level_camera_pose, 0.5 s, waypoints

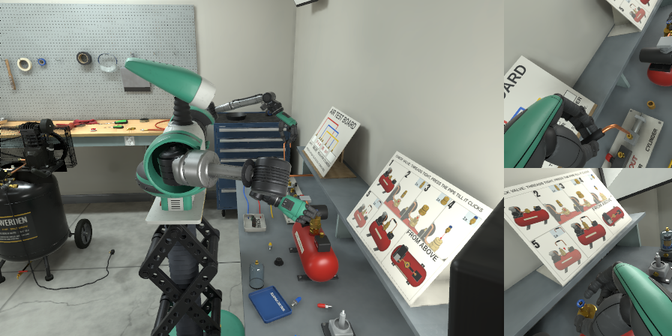R 231 586 1042, 76 53 38, 48 -6 -88, 15, tips 15 26 124, 15 68 125, 6 43 73, -10 41 63, -22 40 58. L 170 445 1483, 1 100 0, -89 1 45, 8, tips 15 -35 124, 24 -58 125, 6 -58 125, -10 -43 56, -22 -42 51. Base. Camera 818, 0 37 93, 100 0 0
R558646510576553538548494412015t500500500i500500500m500500500r500500500l500500500 L543611621501600500411501545008t500500500i500500500m500500500r500500500l500500500 B500500500

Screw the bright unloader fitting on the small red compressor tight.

R558643510574556538548496412016m500500501r500500503l501499502 L543611621501600500411501545000t500488496i499506497m500505498
